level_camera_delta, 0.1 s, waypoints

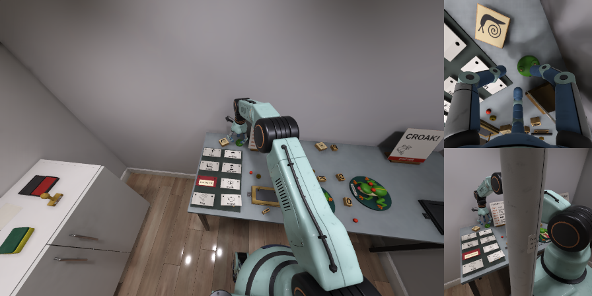R 98 704 611, 0 100 0, 95 0 32, 47, tips 0 -31 146, 27 16 146, -27 16 147. Base. Camera 768, 0 79 61, 100 0 0

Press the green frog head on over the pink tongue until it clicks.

R500501500500500500501t500500500i500500500m500500500 B500499500
